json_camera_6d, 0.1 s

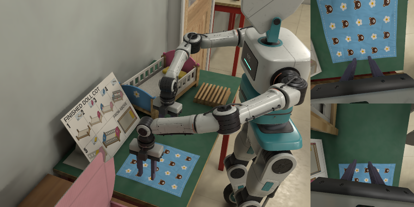R 57 127 1595, 2 81 59, 84 30 -45, 45. L -35 297 1402, 0 82 58, 93 22 -31, 45. Base. Camera 1103, 0 -82 -58
{"right": {"position": [0.057, 0.127, 1.595], "rotation": [0.539, -0.503, 0.676, 0.842, 0.305, -0.445], "gripper": 0.045}, "left": {"position": [-0.035, 0.297, 1.402], "rotation": [0.377, -0.537, 0.755, 0.926, 0.218, -0.308], "gripper": 0.045}, "base": [0.000, 0.000, 0.000]}

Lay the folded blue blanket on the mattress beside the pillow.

{"right": {"position": [0.055, 0.175, 1.588], "rotation": [0.446, -0.524, 0.726, 0.895, 0.253, -0.367], "gripper": 0.045}, "left": {"position": [-0.039, 0.310, 1.416], "rotation": [0.400, -0.530, 0.748, 0.916, 0.232, -0.326], "gripper": 0.045}, "base": [0.000, 0.000, 0.000]}
